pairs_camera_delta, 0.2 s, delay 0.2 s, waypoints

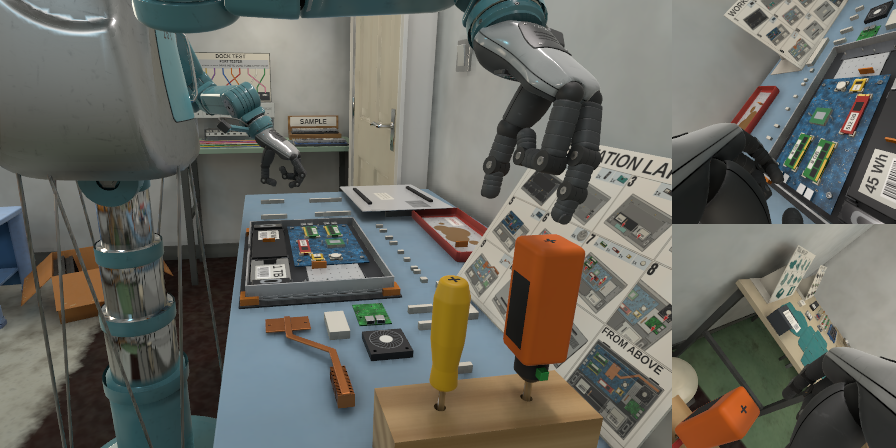R 155 -25 371, -17 96 21, 25 25 -94, 52, tips 15 0 124, 16 91 126, 6 43 74. L -123 -83 1057, -1 95 30, -96 -9 26, 17, tips 17 -24 106, 17 -69 108, 6 -43 75. Base. Camera 348, 0 -95 -30

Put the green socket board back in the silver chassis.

R: position x=-69 y=-6 z=+19 rotation rx=+2.3 ry=-15.2 rz=-5.2 grip=-26 thumb thumb_x=+0 thumb_y=+19 thumb_z=+0 index index_x=+0 index_y=-16 index_z=+0 middle middle_x=+0 middle_y=+0 middle_z=+0 | L: position x=+0 y=+0 z=+1 rotation rx=+0.0 ry=+0.0 rz=+0.0 grip=+1 thumb thumb_x=+0 thumb_y=+0 thumb_z=+0 index index_x=+0 index_y=+0 index_z=-1 middle middle_x=+0 middle_y=+0 middle_z=+0 | base forward=+0 left=+0 turn_left=+0.0
